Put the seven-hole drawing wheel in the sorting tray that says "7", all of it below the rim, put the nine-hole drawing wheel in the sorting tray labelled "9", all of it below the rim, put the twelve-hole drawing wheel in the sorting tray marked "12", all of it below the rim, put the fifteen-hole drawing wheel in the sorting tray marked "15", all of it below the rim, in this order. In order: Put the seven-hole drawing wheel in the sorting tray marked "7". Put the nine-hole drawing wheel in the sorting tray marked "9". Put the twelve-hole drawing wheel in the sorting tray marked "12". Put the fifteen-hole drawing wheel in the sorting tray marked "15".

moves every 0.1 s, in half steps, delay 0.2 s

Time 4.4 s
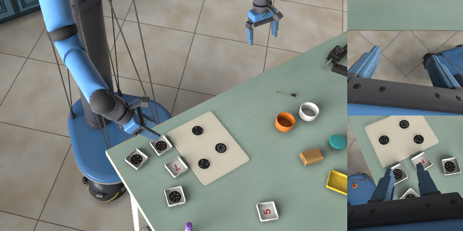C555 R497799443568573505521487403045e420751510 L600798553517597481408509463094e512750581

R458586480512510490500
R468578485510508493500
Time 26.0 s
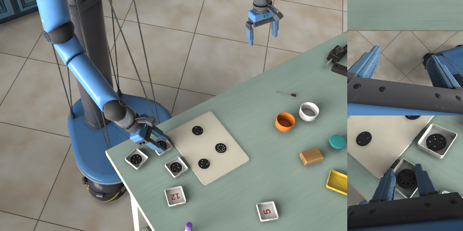C555 R506829450569571486480500402041e417751512 L600798553517597481408509463094e512750581

R504466480500504500500
R510456457501510502500
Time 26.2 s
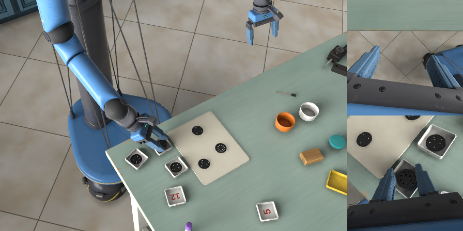C555 R506828450568572486480500402041e417751512 L600798553517597481408509463094e512750581

R518458429501514502500
R524466409500516500500
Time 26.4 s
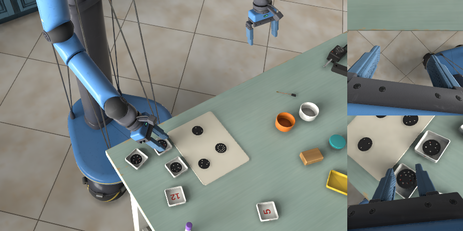C555 R506823447568572485478500402041e417751512 L600798554517597481408509463094e512750581

R525480400500518500500
R524492396499518503500
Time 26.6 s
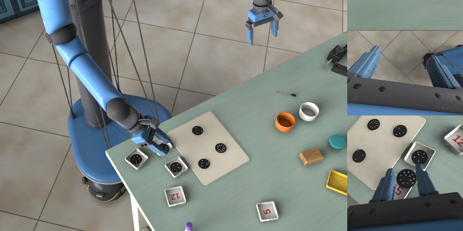C555 R509819439567572481473500404041e420751509 L600798554517597481408509463094e512750581

R524502396499518503500
R523512401501518502500
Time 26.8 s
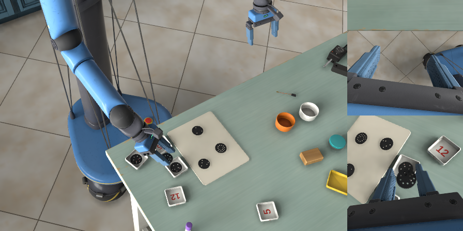C555 R511817428565572477466501406041e425752503 L600798553517597481408509463094e512750581

R521524412501516502500
R517532426499514503500
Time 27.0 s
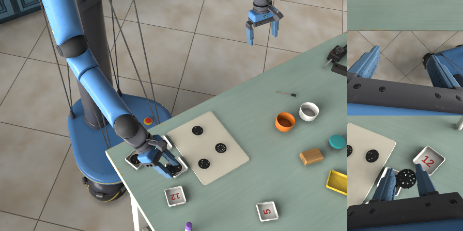C555 R514818416563573473460500408041e431751496 L600798553517597481408509463094e512750581

R511534448498512501500
R505530469500508500500
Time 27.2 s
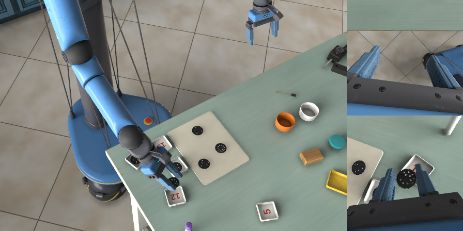C555 R517822405560573468454500411041e439748483 L600798553517597481408509463094e512750581

R502516487
R499504498
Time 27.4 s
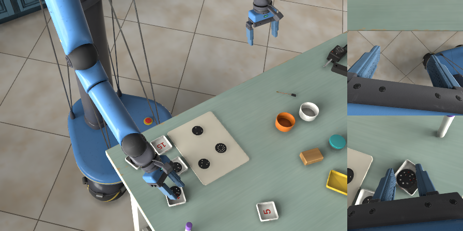C555 R518825402560573467451500413041e441747481 L600798553517597481408509463094e512750581

R499500503
hold
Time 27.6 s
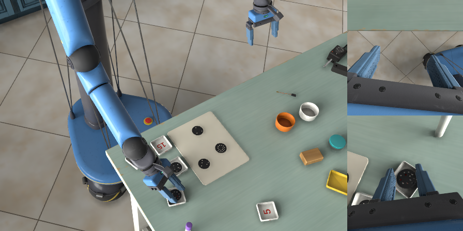C555 R518826400559573466450500413041e442746478 L600798553517597481408509463094e512750581

R500502500
R500510500
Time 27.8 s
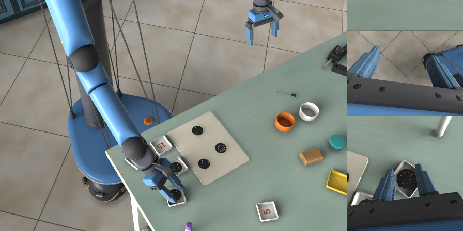C555 R518826401559573466451500413041e442746478 L600798554517597481408509463094e512750581

R500516500500502500500
R498512501
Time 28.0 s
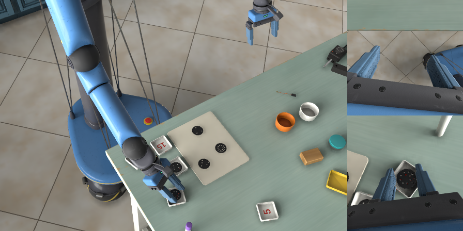C555 R518827401559573466451500413041e443746478 L600798554517597481408509463094e512750581

hold
R500500500
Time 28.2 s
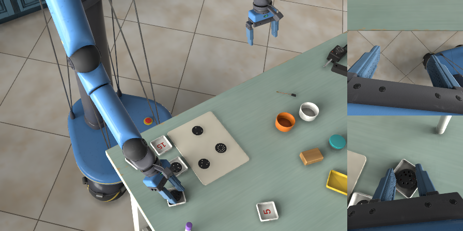C555 R518829401559573466450500413041e443746477 L600798553517597481408509463094e512750581

hold
hold
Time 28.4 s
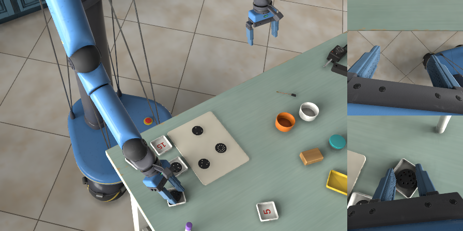C555 R518829401559573466450500413041e443745477 L600798553517597481408509463094e512750581

R500500500500500500510
R500500500500500500504
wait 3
